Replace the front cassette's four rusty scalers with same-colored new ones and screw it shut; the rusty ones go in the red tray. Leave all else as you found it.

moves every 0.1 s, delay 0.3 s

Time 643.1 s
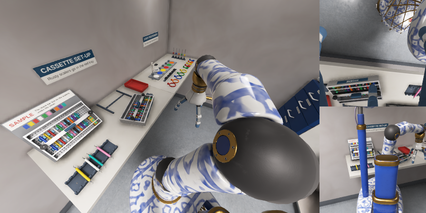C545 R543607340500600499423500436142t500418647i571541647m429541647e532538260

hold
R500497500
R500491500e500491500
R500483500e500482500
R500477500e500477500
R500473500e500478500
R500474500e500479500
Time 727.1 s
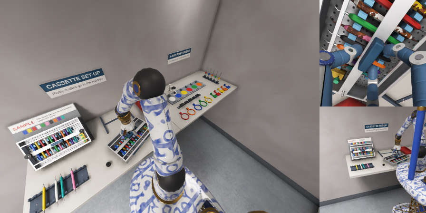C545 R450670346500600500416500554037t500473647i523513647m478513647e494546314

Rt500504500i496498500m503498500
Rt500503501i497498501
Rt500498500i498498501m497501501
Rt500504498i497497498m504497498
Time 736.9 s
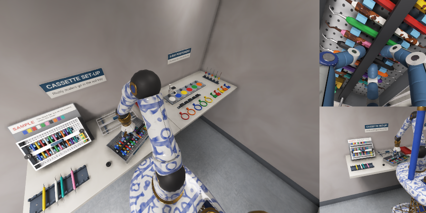C545 R451676346502600498417503555028t500478646i519511646m481511646e490550318

hold
hold
hold
R500498499i498496499
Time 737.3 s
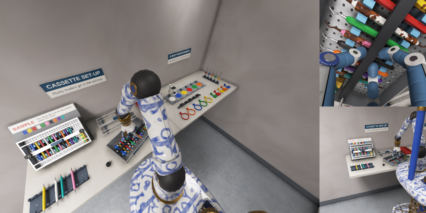C545 R451676346502600498417503555021t500481646i515510645m484510645e490550318

R500495500
R500493500
R500492500
R500490500t500505498m502496499
R500487500
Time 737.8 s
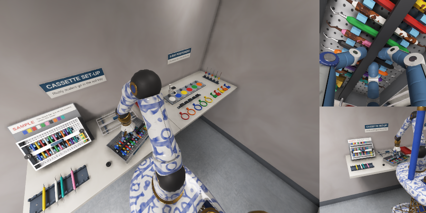C545 R451674346502600498417503555020t500481646i514509646m485510645e491549317

R501485500t500504498i496497498m503497498
R501484500e508495494
R500485500
R500486500
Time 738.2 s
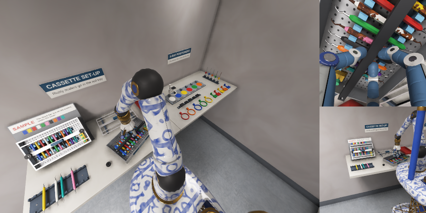C545 R450670346502600498416503555020t500481646i514509646m486509645e492547315

hold
R500497500i498497499m502497500
hold
hold
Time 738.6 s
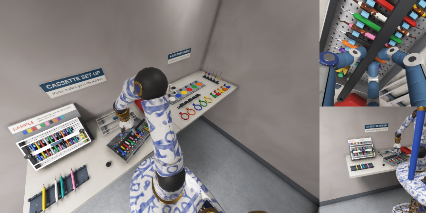C545 R451664346502600498416503555019t500481646i513509645m486509645e495545312

R511499501
R525499503
R540499506
R550499507500500499500
